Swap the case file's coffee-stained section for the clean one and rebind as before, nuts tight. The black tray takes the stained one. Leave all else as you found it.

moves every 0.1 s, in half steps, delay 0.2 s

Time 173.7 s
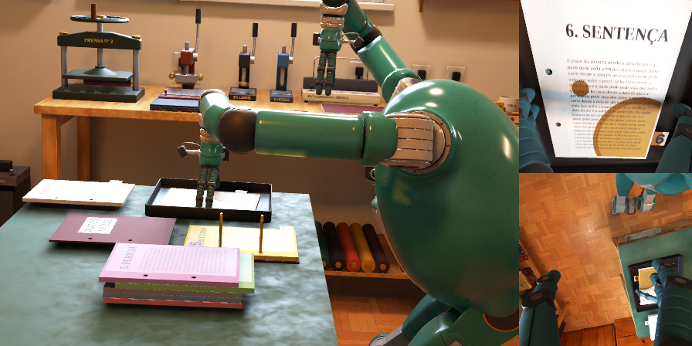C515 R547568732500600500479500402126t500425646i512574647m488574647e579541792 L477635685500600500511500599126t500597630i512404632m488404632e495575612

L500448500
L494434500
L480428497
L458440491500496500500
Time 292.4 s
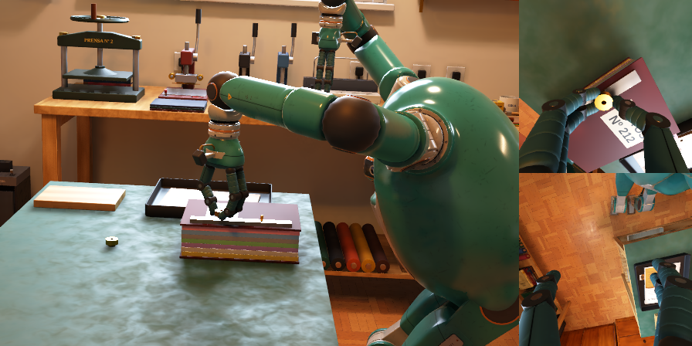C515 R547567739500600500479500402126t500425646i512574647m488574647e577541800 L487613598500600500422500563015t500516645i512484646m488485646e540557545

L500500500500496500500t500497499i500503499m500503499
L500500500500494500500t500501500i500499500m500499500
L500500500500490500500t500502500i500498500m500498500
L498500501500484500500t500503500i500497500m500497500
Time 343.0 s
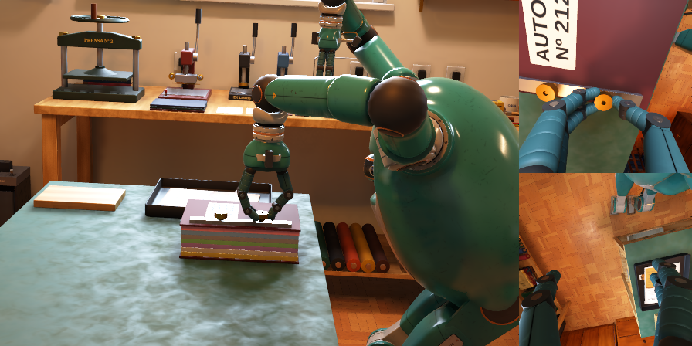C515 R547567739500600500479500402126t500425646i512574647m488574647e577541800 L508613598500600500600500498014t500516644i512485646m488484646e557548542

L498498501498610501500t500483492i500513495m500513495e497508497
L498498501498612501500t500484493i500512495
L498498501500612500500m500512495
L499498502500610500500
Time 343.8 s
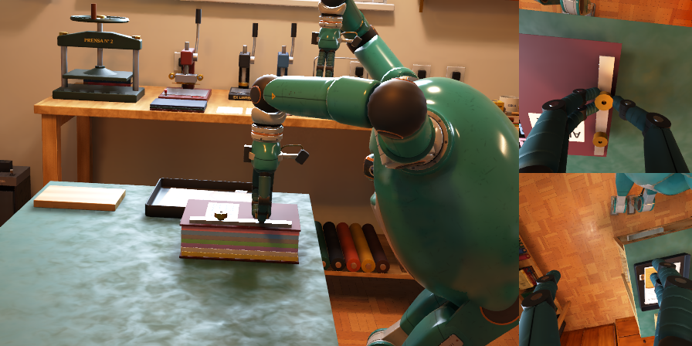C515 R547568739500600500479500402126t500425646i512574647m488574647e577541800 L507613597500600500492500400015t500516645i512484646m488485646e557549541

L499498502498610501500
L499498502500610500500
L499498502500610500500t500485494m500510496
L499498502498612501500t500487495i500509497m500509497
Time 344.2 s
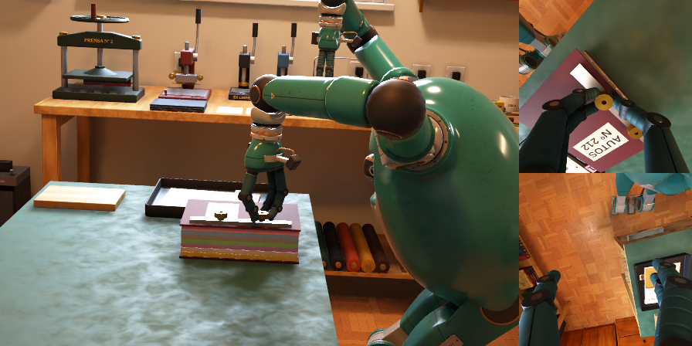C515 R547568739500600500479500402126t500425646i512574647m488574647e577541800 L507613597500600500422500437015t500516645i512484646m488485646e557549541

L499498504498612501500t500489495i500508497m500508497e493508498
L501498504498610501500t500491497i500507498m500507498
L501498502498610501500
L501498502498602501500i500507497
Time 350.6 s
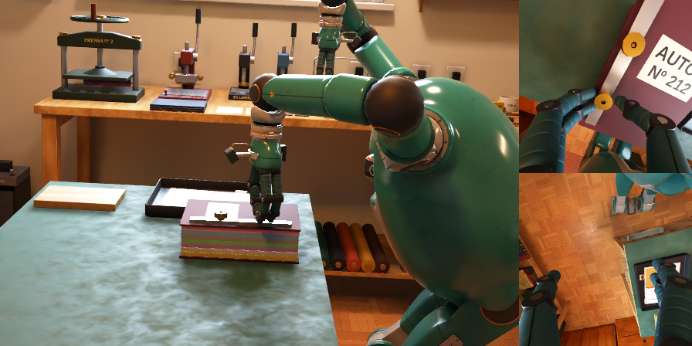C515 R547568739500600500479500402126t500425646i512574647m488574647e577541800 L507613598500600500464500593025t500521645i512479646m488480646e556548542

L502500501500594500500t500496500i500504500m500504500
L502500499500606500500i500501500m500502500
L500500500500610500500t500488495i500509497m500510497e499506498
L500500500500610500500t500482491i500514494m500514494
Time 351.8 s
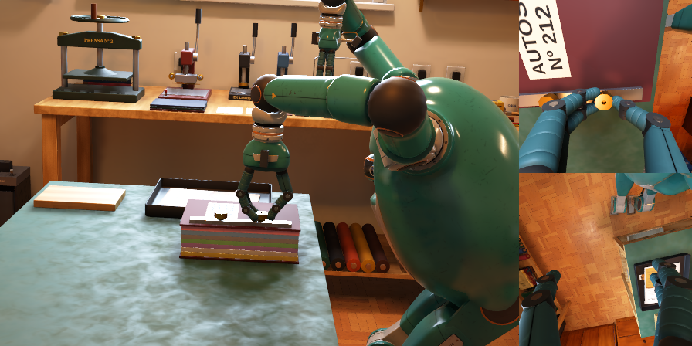C515 R547567739500600500479500402126t500425646i512574647m488574647e577541800 L508613597500600500597500477014t500516645i512485646m488485646e557548542

L498500501500610500500
L496500501500610500500t500484493i500511496m500512495
L498500501498610501500t500484493i500510496
L498498501498612501500t500485494m500511496
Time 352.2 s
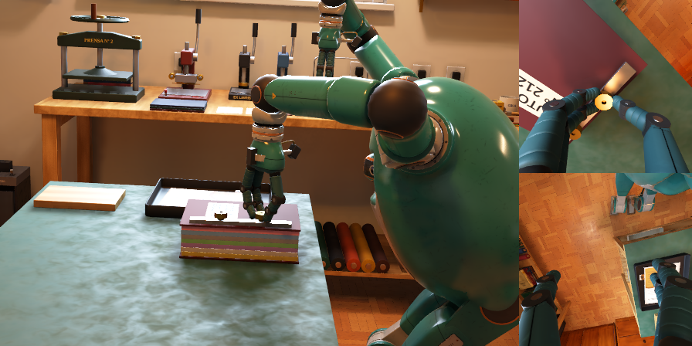C515 R547567739500600500479500402126t500425646i512574647m488574647e577541800 L507613597500600500550500414014t500516645i512485646m488485646e557549541

L496500501498612501500i500509497
L497500503500610500500t500488495i500507497m500509497
L499498502500610500500t500487495i500508497
L499500502498610501500t500486494m500510496
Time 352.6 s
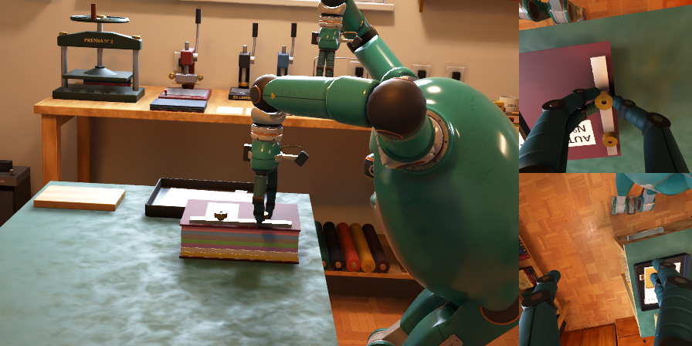C515 R547568739500600500479500402126t500425646i512574647m488574647e577541800 L507613597500600500471500404015t500516645i512484646m488485646e557549541

L499500502498610501500i500509497
L499498502498610501500
L499498502498610501500e494508500
L499500502498610501500t500490496i500506498m500507497
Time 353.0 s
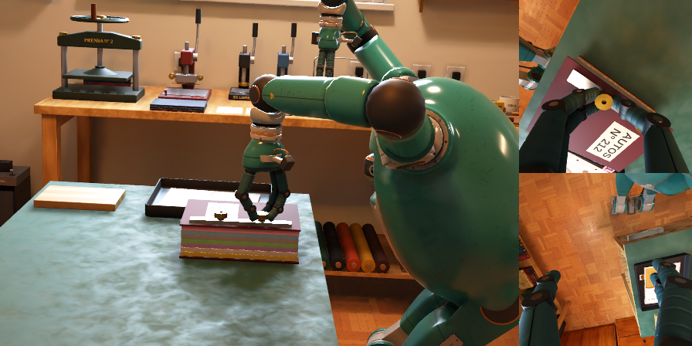C515 R547568739500600500479500402126t500425646i512574647m488574647e577541800 L507613597500600500411500455015t500516645i512484646m488484646e557549541

L499498502500610500500
L501498502500610500500i500507498m500508497
L501500502498604501500
L501500502498566501500t500489496i500508497m500509497
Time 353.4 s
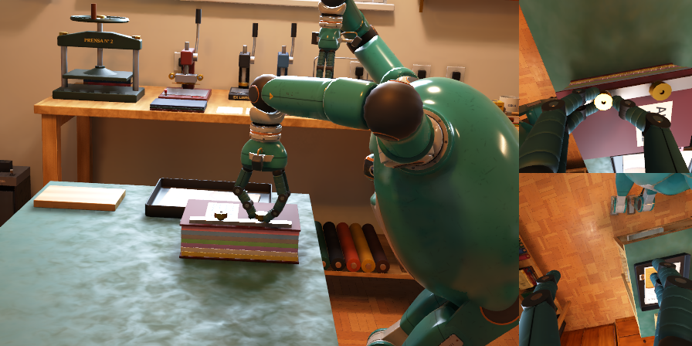C515 R547568739500600500479500402126t500425646i512574647m488574647e577541800 L506613598500600500406500534016t500516645i512484646m488484646e556550541

L501498502500524500500
hold
hold
hold
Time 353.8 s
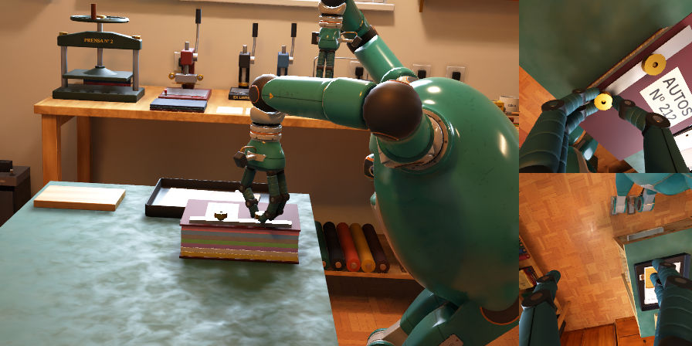C515 R547568739500600500479500402126t500425646i512574647m488574647e577541800 L507613598500600500426500568015t500516645i512484646m488484646e556550541

hold
hold
Lt500491496i500507497
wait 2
L500498500500498500500t500495498i500504499m500504499
L500498500500494500500t500500501i500500501m500501500
L498496501500482500500t500501500i500498500m500499500
L498496501500464500500t500503500i500497500m500497500
L500498500500434500500t500504499i500496499m500497499
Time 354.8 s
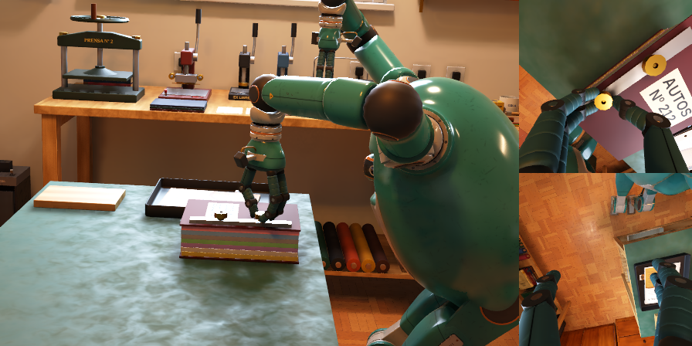C515 R547568739500600500479500402126t500425646i512574647m488574647e577541800 L507613598500600500425500566017t500517645i512483646m488483647e556550541

L500500500502406499500t500506500i500495500m500495500
L499500498502394499500t500505500i500495500m500496500
L499498498500390500500i500498500
L501498498500390500500e501504498
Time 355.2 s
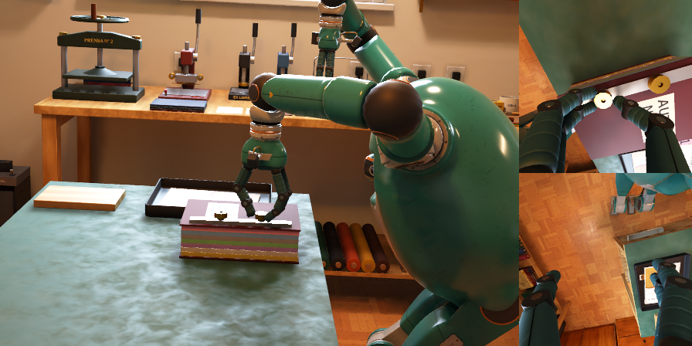C515 R547568739500600500479500402126t500425646i512574647m488574647e577541800 L506613598500600500403500526025t500521645i512479646m488479646e556550541

L501500498502390499500
L501500498502390499500
L501500498500390500500
L502500499500390500500
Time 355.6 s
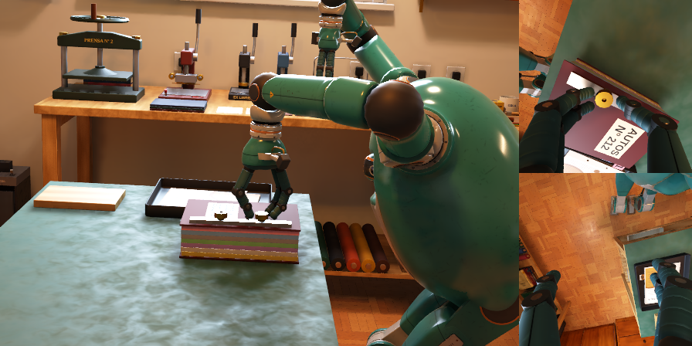C515 R547568739500600500479500402126t500425646i512574647m488574647e577541800 L506612598500600500415500448031t500524645i512476646m488477647e556550541

L502500499502390499500
L502500499502390499500
L502500499500390500500
L502500501500390500500
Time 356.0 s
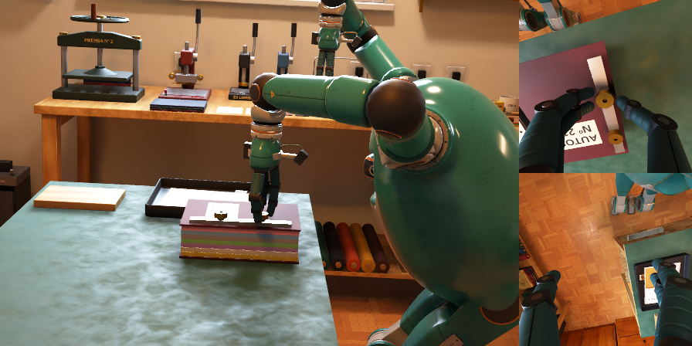C515 R547568739500600500479500402126t500425646i512574647m488574647e577541800 L507612597500600500480500402031t500524645i512476646m488476647e557549541

L501500502502390499500e499504498
L501500502502390499500
L501500502500390500500
L502500501500390500500
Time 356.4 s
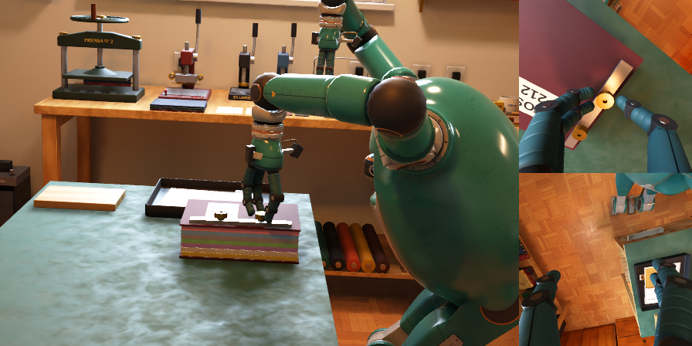C515 R547568739500600500479500402126t500425646i512574647m488574647e577541800 L507612598500600500558500418031t500524645i512476646m488476647e557549541

L501500502502390499500
L501500502502390501500
L500500500500390500500
L500500500500390500500
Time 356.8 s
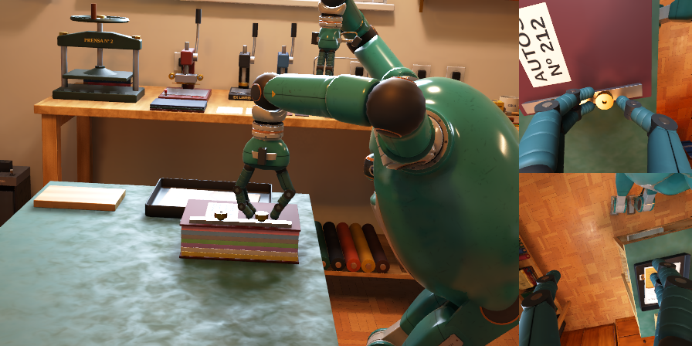C515 R547568739500600500479500402126t500425646i512574647m488574647e577541800 L507612598500600500599500486031t500524645i512476646m488476647e557549542

L499500502502390499500e498504499
L499500502502390499500
L498500501502390499500
L498500501500392500500
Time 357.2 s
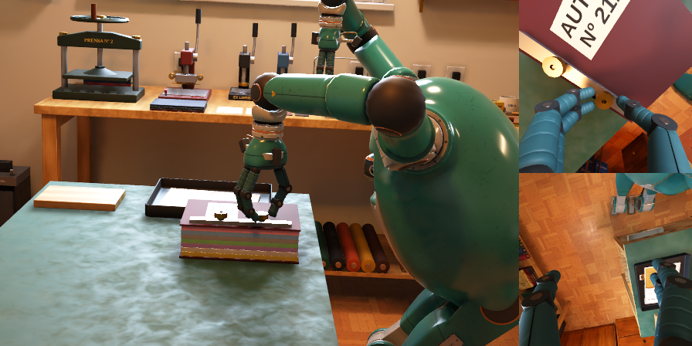C515 R547568739500600500479500402126t500425646i512574647m488574647e577541800 L507612598500600500578500562031t500524645i512476646m488476647e557549542

L498500501500390500500
L498500501500390500500
L498500501500398500500
L500500500500436500500
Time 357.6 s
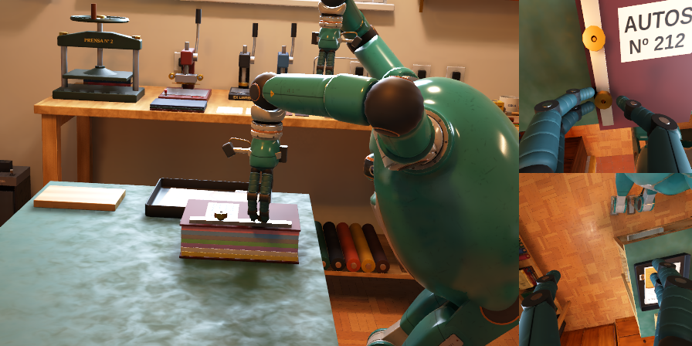C515 R547568739500600500479500402126t500425646i512574647m488574647e577541800 L507612598500600500509500600031t500524645i512476646m488476647e556548542

L500500500501476502500
hold
L500500500500500500500
Lt500496500i500504500m500504500
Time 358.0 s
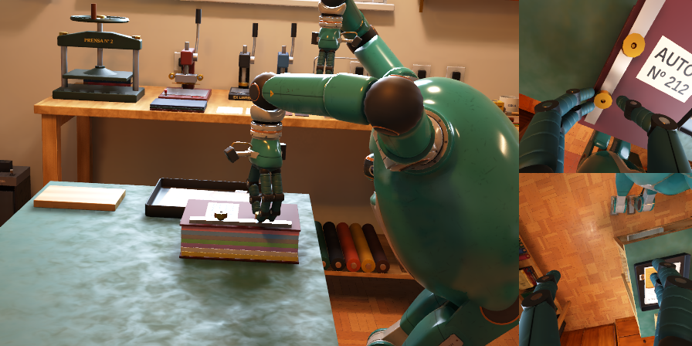C515 R547568739500600500479500402126t500425646i512574647m488574647e577541800 L507612598500600500461500592031t500524645i512476646m488476647e556548542

L500502500500502500500t500489500i500511500m500511500
L500504500500506500500t500497500i500502500m500503500
L502504499500518500500t500487495i500510497m500511496
L500502500500536500500t500477488i500518492m500518492
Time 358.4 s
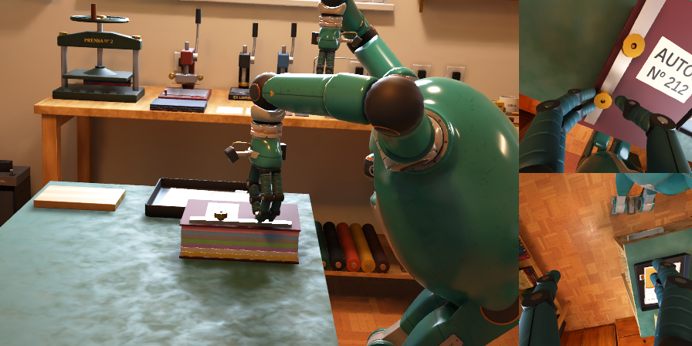C515 R547568739500600500479500402126t500425646i512574647m488574647e577541800 L507613598500600500461500592023t500520645i512480646m488480647e556548542

L500500500500566500500t500469482i500526488m500525488
L502500499500594500500t500471483i500524489e499508498
L502498499500606500500t500470482i500525489m500525488
L500498500498610501500
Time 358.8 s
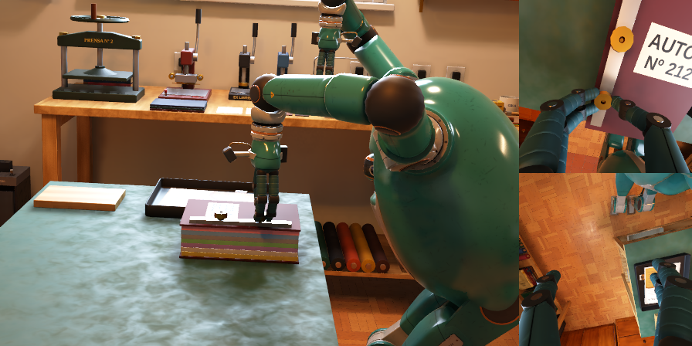C515 R547568739500600500479500402126t500425646i512574647m488574647e577541800 L507613598500600500488500599014t500515644i512484645m488484645e556548542

L499498498498610501500
L499498498500612500500
L499498498500610500500
L499498498500610500500
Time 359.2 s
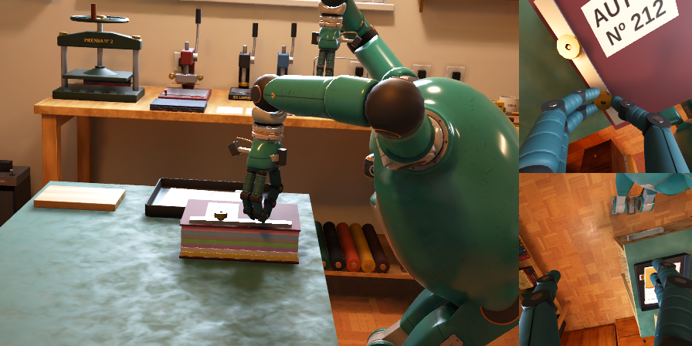C515 R547568739500600500479500402126t500425646i512574647m488574647e577541800 L508613598500600500563500578013t500515644i512484645m488485645e556549542

L498498499498610501500
L498498499498610501500
L498498499500610500500
L498498501500610500500
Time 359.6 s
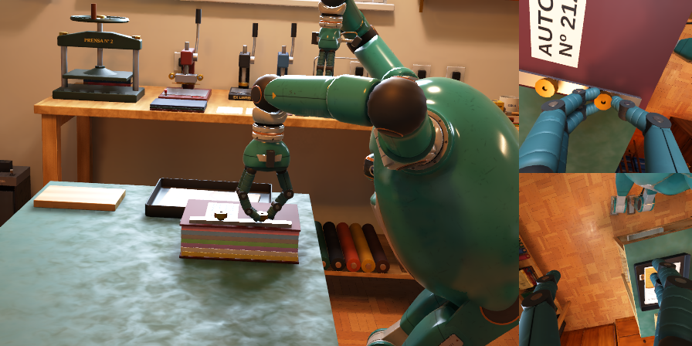C515 R547567739500600500479500402126t500425646i512574647m488574647e577541800 L508613598500600500600500508013t500515644i512485645m488485645e557548542

L496498501500610500500
L496498501500612500500e495510497
L496498501500610500500
L497498503498610501500
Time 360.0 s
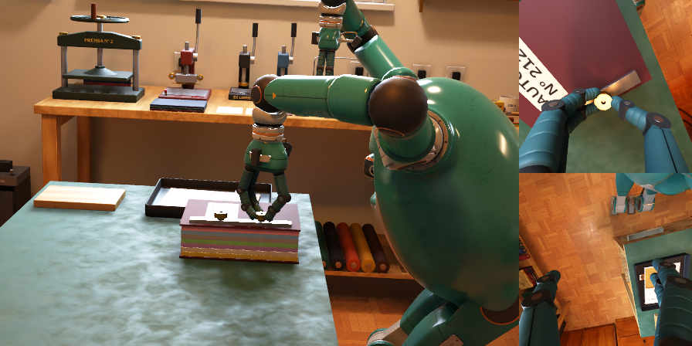C515 R547567739500600500479500402126t500425646i512574647m488574647e577541800 L508613597500600500574500433013t500515644i512485645m488485645e557548542

L497498503498610501500
L497498503500612500500
L497498503500610500500
L499498504501610502500
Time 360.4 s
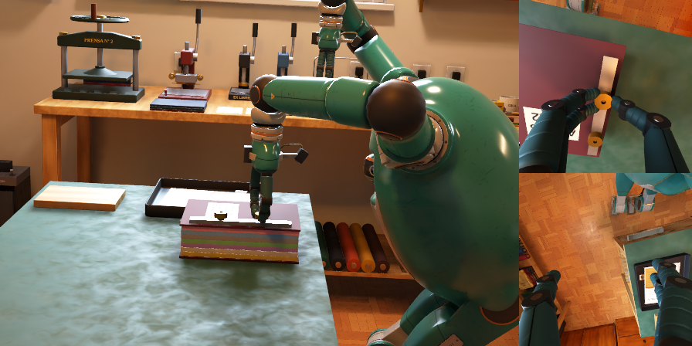C515 R547567739500600500479500402126t500425646i512574647m488574647e577541800 L507613597500600500502500400013t500515644i512485645m488485645e557549541

L499498504499610502500
L499498504498610501500
L499498504498610501500
L499498504500612500500
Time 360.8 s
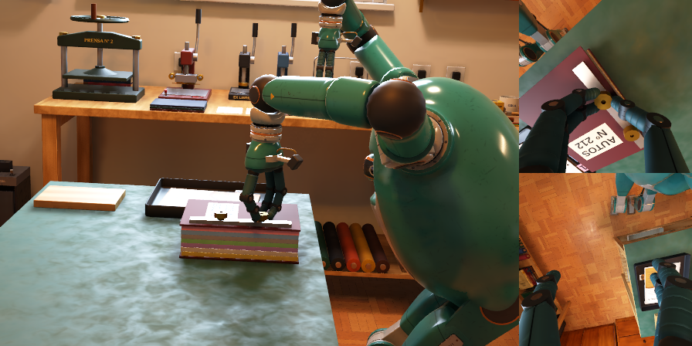C515 R547568739500600500479500402126t500425646i512574647m488574647e577541800 L507613597500600500429500430013t500515644i512484645m488485645e557549541

L501498504500612500500
L501498504498610501500
L501498504498610501500
L503498503500602500500e498508499
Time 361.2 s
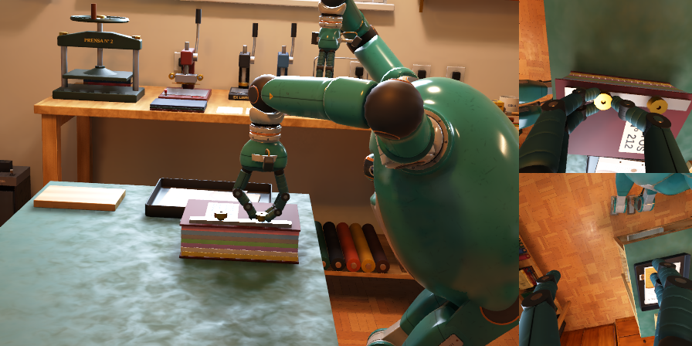C515 R547568739500600500479500402126t500425646i512574647m488574647e577541800 L506613598500600501400500505013t500515644i512484645m488485645e556549541

L502498501500564500500
L501498502500524500500
hold
hold
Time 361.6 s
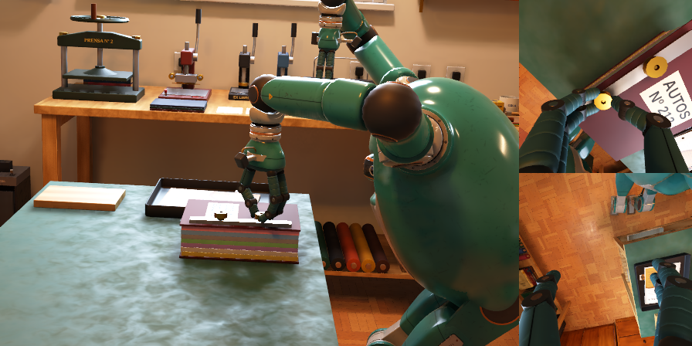C515 R547568739500600500479500402126t500425646i512574647m488574647e577541800 L507613598500600500425500566013t500515644i512484645m488485645e555551541

Lt500484493i500513495m500513495
L500498500501494502500t500500499i500501500m500501500
L500496500501482502500t500501500i500499500m500499500
L500496500500464500500t500502500i500498500m500498500
L500498500502434499500t500503500i500497500m500497500
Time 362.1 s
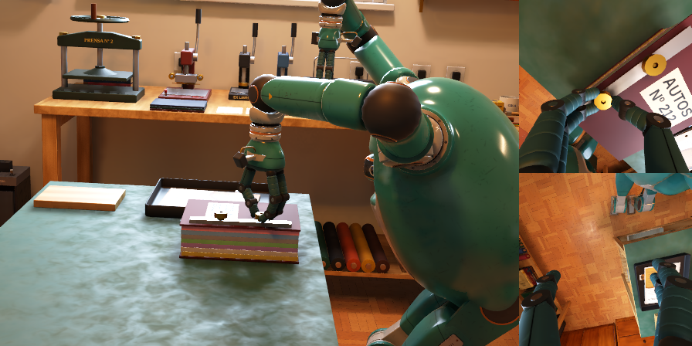C515 R547568739500600500479500402126t500425646i512574647m488574647e577541800 L507613598500600500425500566015t500516644i512483646m488484646e555551541

L500498500502408499500i500497500
L499498498500394500500i500498499m500498499
L499498498500392500500t500501500m500498500
L501500498502392499500t500503500i500498500m500498500
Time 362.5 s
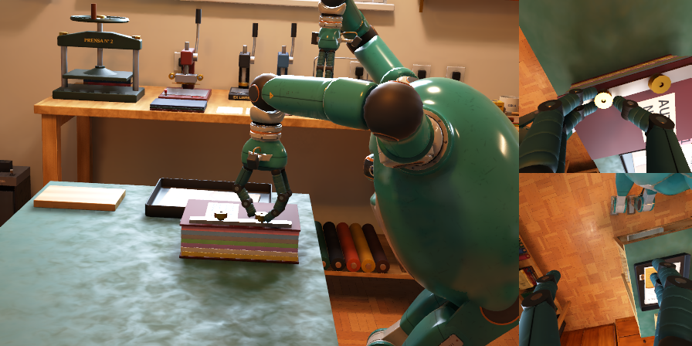C515 R547568739500600500479500402126t500425646i512574647m488574647e577541800 L506613598500600501404500527022t500519644i512480646m488481646e556550541

L501500498502392499500t500503501i500498501m500497501
L501500498500392500500t500503501i500498501
L499500498500390500500t500502501
L502500499502390499500
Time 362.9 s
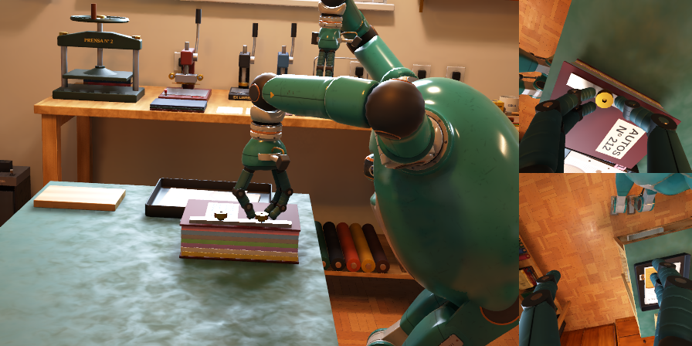C515 R547568739500600500479500402126t500425646i512574647m488574647e577541800 L507613598500600501414500449027t500522644i512478646m488479646e557549541

L502500499502392499500e501504498
L502500499500392500500t500501500
L502500499500392500500
L502500499502392499500
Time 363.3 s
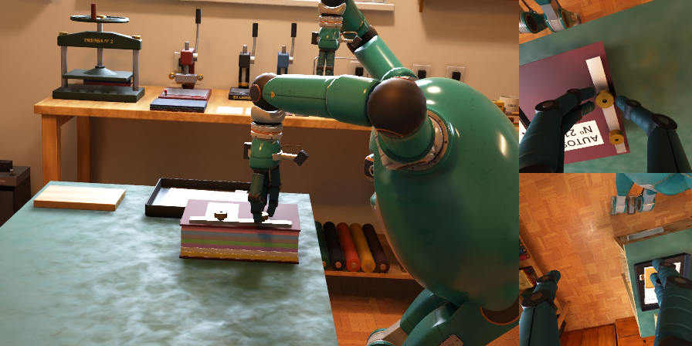C515 R547568739500600500479500402126t500425646i512574647m488574647e577541800 L507613597500600500477500403029t500524645i512477646m488477646e557549541

L502500501502392499500
L501500502502392499500
L501500502500392500500
L501500502500392500500
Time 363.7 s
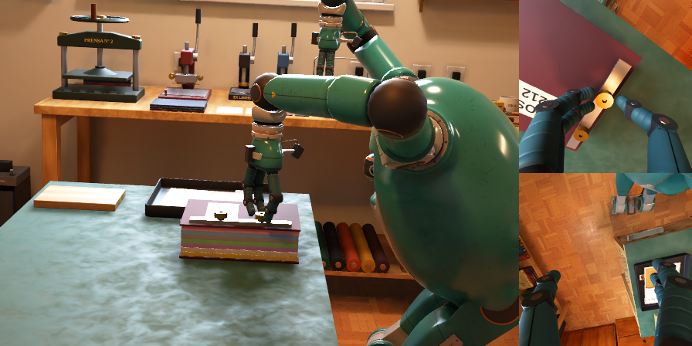C515 R547568739500600500479500402126t500425646i512574647m488574647e577541800 L507612597500600500554500416030t500524645i512477646m488477646e557549541

L501500502502390499500
L501500502502390499500e499504498
L501500502500392500500
L501500502500392500500
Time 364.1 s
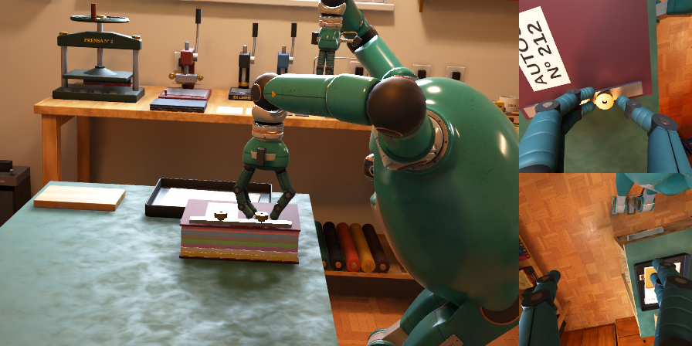C515 R547568739500600500479500402126t500425646i512574647m488574647e577541800 L507613598500600500598500480030t500524645i512477646m488477646e557548542

L500500500502392499500
L498500501502392499500
L498500501500392500500
L499500502500390500500
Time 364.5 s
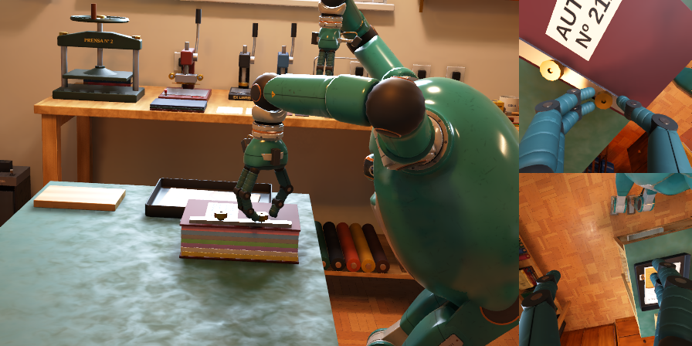C515 R547568739500600500479500402126t500425646i512574647m488574647e577541800 L507613598500600500582500557030t500524645i512477646m488477646e557549542

L498500501500398500500
L500500500500436500500
hold
hold
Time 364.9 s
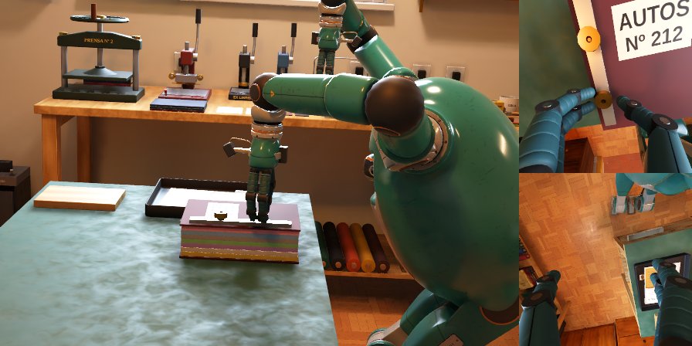C515 R547568739500600500479500402126t500425646i512574647m488574647e577541800 L507613598500600500518500598030t500524645i512477646m488477646e556548542

hold
hold
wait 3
L499504498t500492500i500508500m500508500
L499504498500506500500t500496500i500502500m500502500
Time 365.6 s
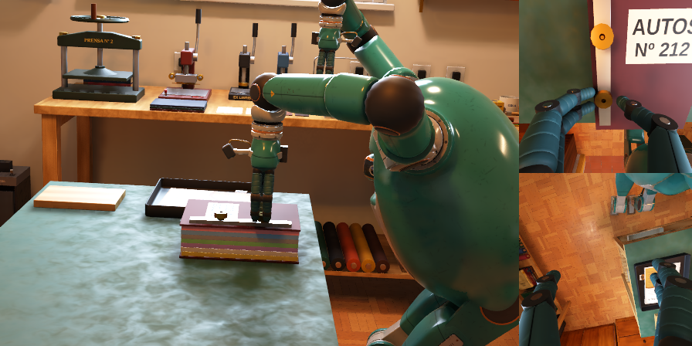C515 R547568739500600500479500402126t500425646i512574647m488574647e577541800 L507613598500600500508500600030t500524645i512477646m488477646e556548542

L500504500500518500500t500486496i500511497m500511497
L500502500500536500500t500496500i500505500m500505500
L500500500500564500500t500502501i500503501m500499501e501504498
L502500499500590500500t500492497i500505498m500506498
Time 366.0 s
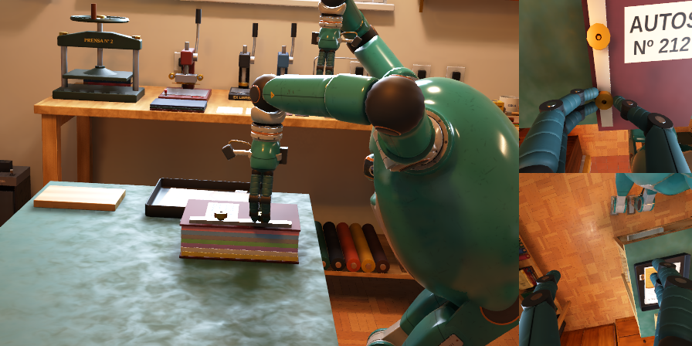C515 R547568739500600500479500402126t500425646i512574647m488574647e577541800 L507613598500600500517500598018t500517644i512483645m488482646e556548542

L502502499500602500500t500477489i500515493m500517493
L502500499500604500500t500466480i500525487m500526487
L501498498500606500500
L499498498498606501500t500473485i500521491m500523490
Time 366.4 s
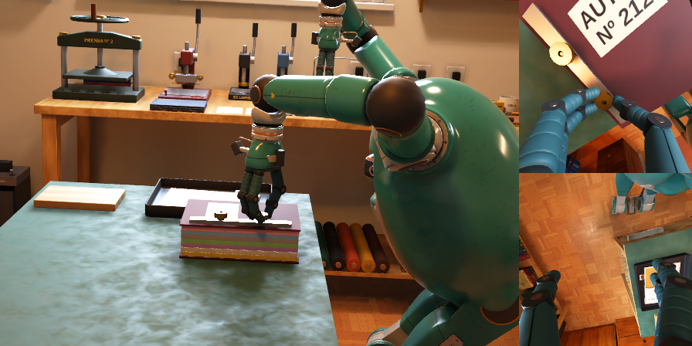C515 R547568739500600500479500402126t500425646i512574647m488574647e577541800 L507613598500600500574500567015t500516644i512485645m488483646e557548542

L499498498498604501500t500472484i500522490m500524489e499506496
L499498498500606500500t500469482i500524489m500526488
L498498499500606500500
L498498499500604500500
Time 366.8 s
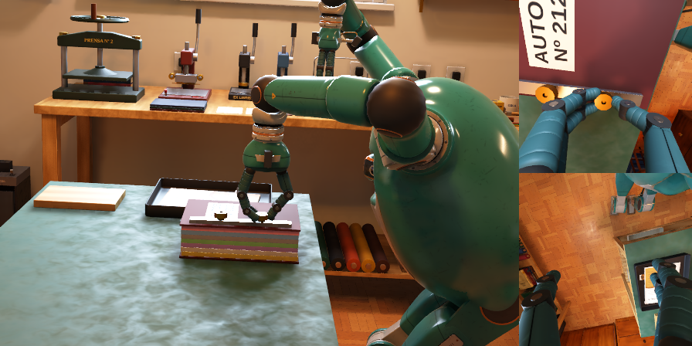C515 R547567739500600500479500402126t500425646i512574647m488574647e577541800 L508613598500600500600500496014t500516644i512485645m488484646e557549542

L498498499498604501500
L498498499498606501500
L498498499500606500500
L496498499500606500500
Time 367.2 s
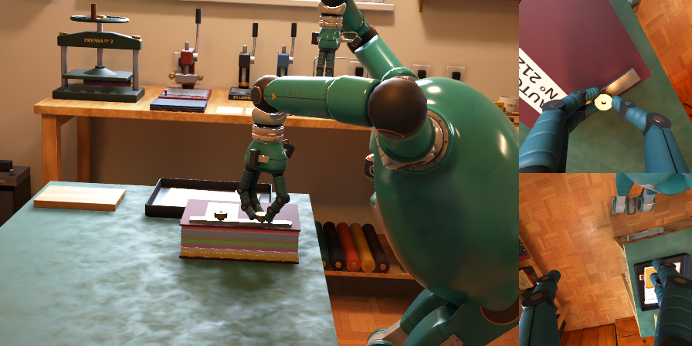C515 R547568739500600500479500402126t500425646i512574647m488574647e577541800 L508613597500600500569500427014t500515644i512485645m488484646e557549541

L496498501498606501500
L496498501498606501500
L496498501500604500500e497508497
L499498502500604500500
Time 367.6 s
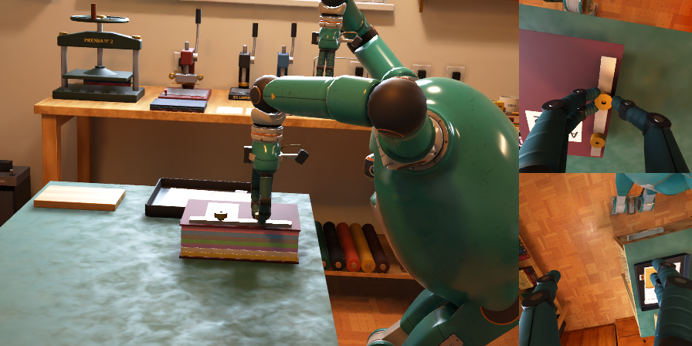C515 R547568739500600500479500402126t500425646i512574647m488574647e577541800 L507614597500600500497500400014t500515644i512485645m488484646e557549541

L499498502498606501500
L499498502498606501500
L499498502500606500500
L499498502500604500500
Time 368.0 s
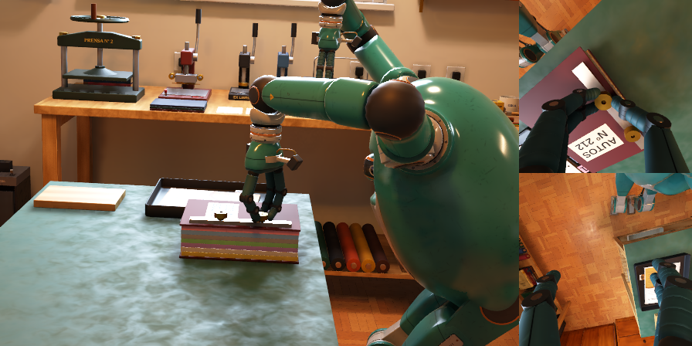C515 R547568739500600500479500402126t500425646i512574647m488574647e577541800 L507614597500600500428500431014t500515644i512485645m488484646e556550541

L499498502499604502500
L501498502499606502500
L501498502498606501500
L501498502500598500500
